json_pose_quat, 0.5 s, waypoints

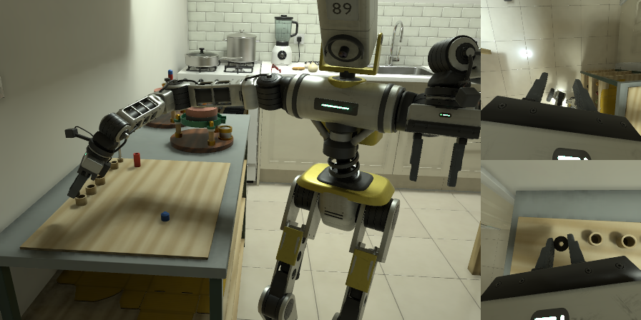R 524 -558 90, 41 -41 -82, -71 -70 0, 26. L 397 281 294, 30 6 -95, 21 -98 0, 50. Base. Camera 1125 332 575, -79 -49 -37, -53 85 2
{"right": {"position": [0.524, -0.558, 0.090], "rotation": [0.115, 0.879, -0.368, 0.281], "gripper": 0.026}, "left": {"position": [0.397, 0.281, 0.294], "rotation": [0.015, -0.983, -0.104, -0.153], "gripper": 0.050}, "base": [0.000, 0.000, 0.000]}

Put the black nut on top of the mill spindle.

{"right": {"position": [0.429, -0.556, 0.113], "rotation": [0.130, 0.862, -0.409, 0.271], "gripper": 0.000}}
